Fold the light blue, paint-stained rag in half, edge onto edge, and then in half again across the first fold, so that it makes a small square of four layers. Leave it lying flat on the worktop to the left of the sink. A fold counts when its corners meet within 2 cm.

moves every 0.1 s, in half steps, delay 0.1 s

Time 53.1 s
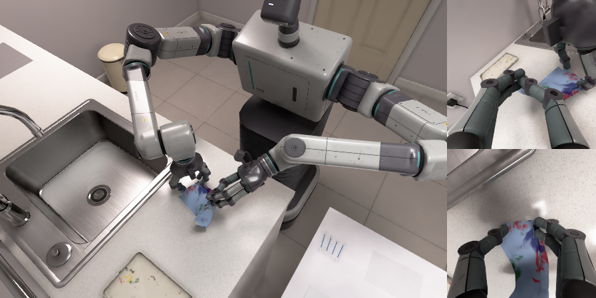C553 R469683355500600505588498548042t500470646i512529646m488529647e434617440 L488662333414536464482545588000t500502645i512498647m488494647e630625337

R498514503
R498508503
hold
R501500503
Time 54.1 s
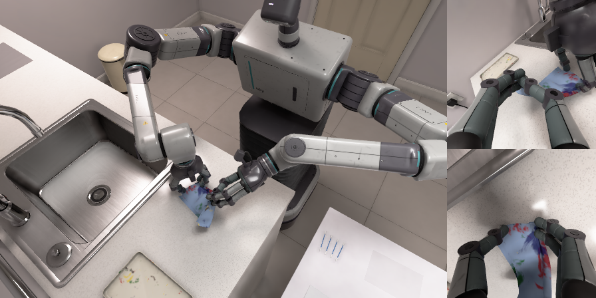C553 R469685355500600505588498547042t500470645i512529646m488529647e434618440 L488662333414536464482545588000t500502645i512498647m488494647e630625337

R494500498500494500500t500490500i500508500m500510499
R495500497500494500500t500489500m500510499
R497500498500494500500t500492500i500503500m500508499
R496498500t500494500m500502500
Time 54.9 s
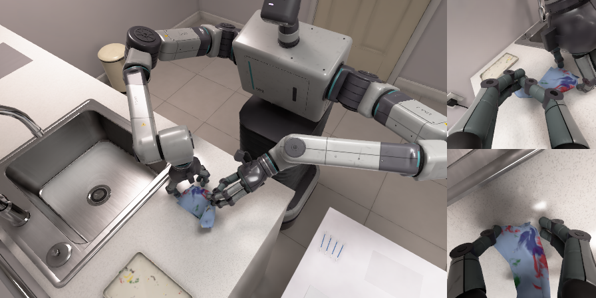C553 R468686354499600505585498552063t500458645i512536646m488538646e435618439 L488662333414536464482545588000t500502645i512498647m488494647e630625337

Rm500499500
Rt500503501m500499500
Rt500503501
Rt500504501
hold
R500490504t500503500
R500482504t500503500
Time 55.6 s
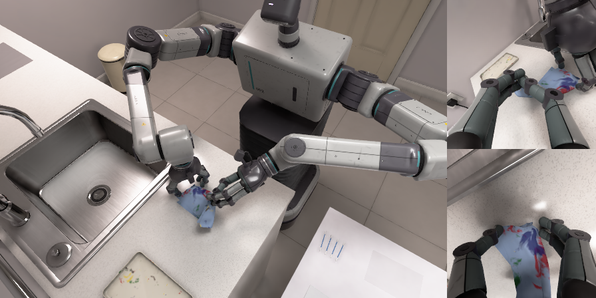C553 R468685354499600505585498552058t500462646i512536646m488537647e435618439 L488662333414536464482545588000t500502645i512498647m488494647e630625337

R501474503t500501499
R501474503t500500499
R501480503t500499500
Rt500499500
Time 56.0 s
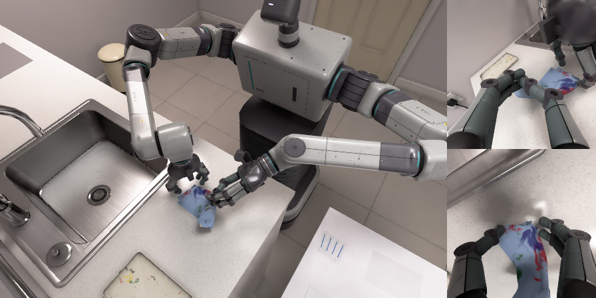C553 R468681354499600505585498552057t500463645i512536646m488537647e435616439 L488662333414536464482545588000t500502645i512498647m488494647e630625337

hold
hold
R498496499500486500500t500505500i500495500m500495500
R493494496500470500500t500511500i500490500m500489500
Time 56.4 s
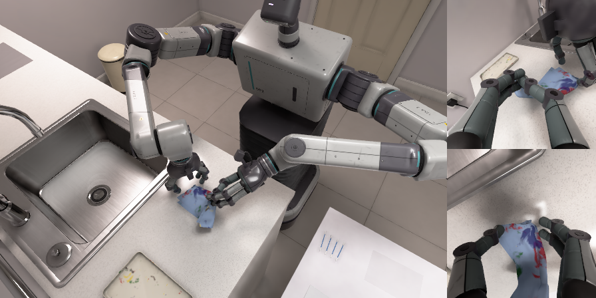C553 R467680354499600505583498555056t500463645i512536646m488536647e435616439 L488662333414536464482545588000t500502645i512498647m488494647e630625337

R491494492498454499500t500512500i500488500m500488500
R492496490498444499500t500512500i500488500m500488500
R490496489498438499500t500512500i500488500m500488500
R490496489500438500500t500511500i500488500m500488500
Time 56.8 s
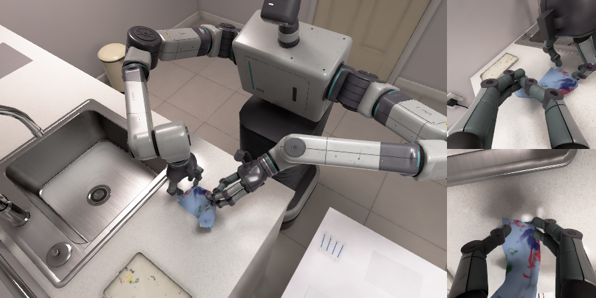C553 R466680351498600504557498582028t500478646i512522647m488523647e435618438 L488662333414536464482545588000t500502645i512498647m488494647e630625337

R489498491500440500500t500503499i500498499m500497499
R488500490500440500500t500507498i500495499m500495499
R488500490498438499500t500503500i500497500m500496500e505508489
R490500489498438499500t500504500i500497500m500497500
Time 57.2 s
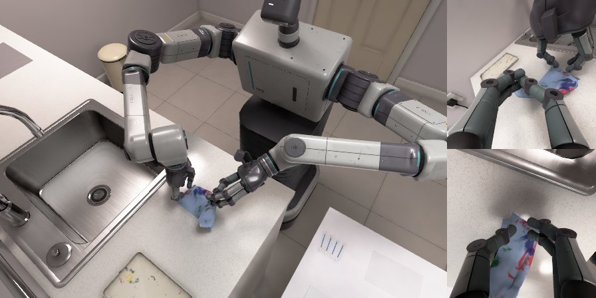C553 R463680348497600503516498599013t500486644i512515646m488515646e436620437 L488662333414536464482545588000t500502645i512498647m488494647e630625337

R490500489498440499500t500505498i500495499m500495498
R490502489498438499500t500499500i500501500m500499500
R489504491498438499500t500503499i500498499m500497499
R489506491500440500500t500497502i500500501m500501501
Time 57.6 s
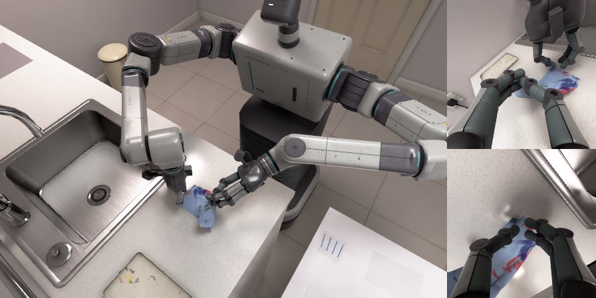C553 R461681345497600501473498596009t500488644i512513646m488512646e436622436 L488662333414536464482545588000t500502645i512498647m488494647e630625337

R491504492500452500500t500501500i500499500m500499500
R494502494498464499500t500505498i500496499m500497499
R497500498498480499500t500498501i500500501m500501501
Rt500497501i500501501
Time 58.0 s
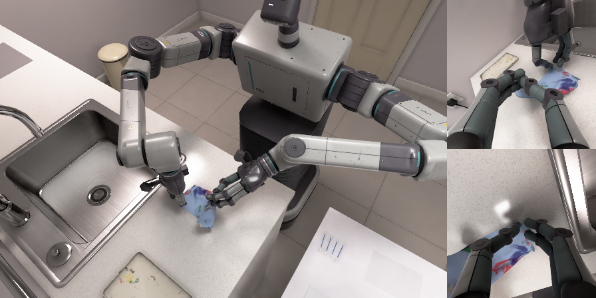C553 R460683344497600500448499585004t500490644i512511645m488511645e436624435 L488662333414536464482545588000t500502645i512498647m488494647e630625337

hold
hold
hold
R501506506
R502512508501502503500
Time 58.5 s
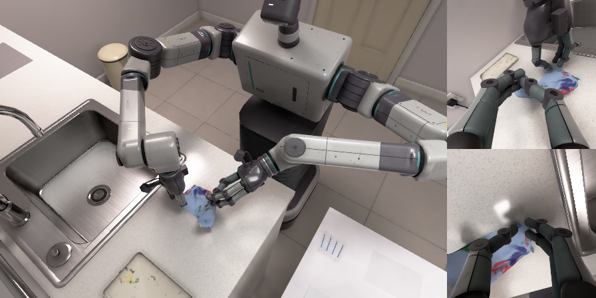C553 R460683343497600499447499585010t500486645i512513647m488513647e436624435 L488662333414536464482545588000t500502645i512498647m488494647e630625337

R500514507
R501508503
R501504503
R501500503
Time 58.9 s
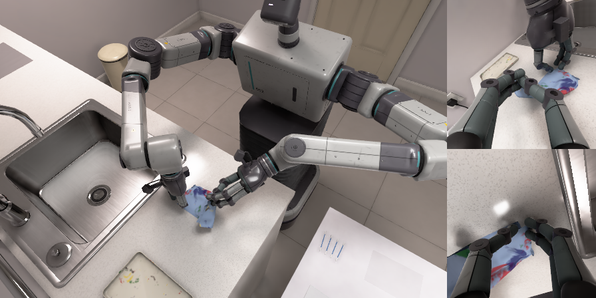C553 R460685344496600500448498586010t500486645i512513647m488513647e435625435 L488662333414536464482545588000t500502645i512498647m488494647e630625337

hold
hold
R501500503500492500500t500504500i500495500m500495500
R501500503500484500500
R501500503500478500500i500495500m500495500
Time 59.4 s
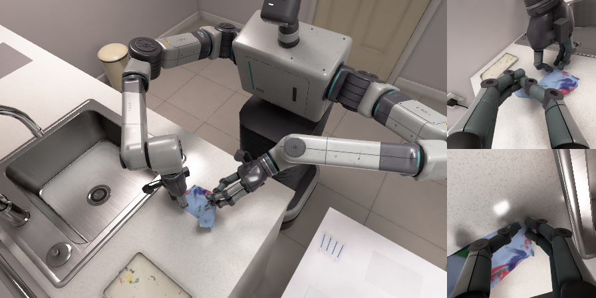C553 R460685344496600500445498584007t500488645i512511647m488511647e435625435 L488662333414536464482545588000t500502645i512498647m488494647e630625337

R499500502500474500500t500504501i500495500m500495500
R499500502500470500500t500504501i500495500m500496500
R501500503503468499500t500504500i500495500m500496500
R501500503503476499500t500505500i500494500m500495500
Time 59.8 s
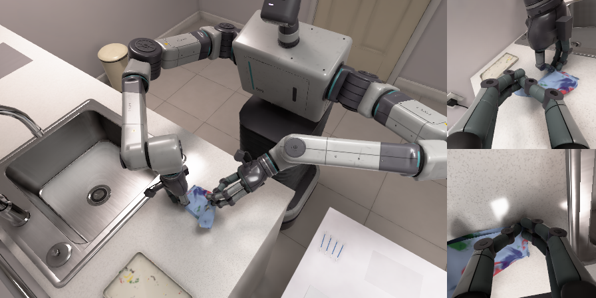C553 R460685344496600499430498572000t500493645i512505647m488505646e435625435 L488662333414536464482545588000t500502645i512498647m488494647e630625337

R501500503500486500500t500505500m500495500
hold
Rt500504498i500494497m500496498
Rt500509496i500490496m500493497
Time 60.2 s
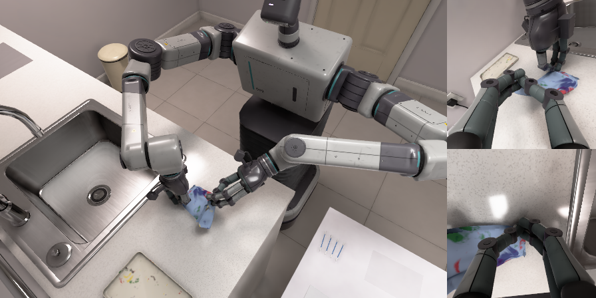C553 R460685344496600499424498565000t500495646i512503648m488502647e435626435 L488662333414536464482545588000t500502645i512498647m488494647e630625337

Rt500512493i500488494m500490495
Rt500512494
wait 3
R501494503
R501490503
R501490503
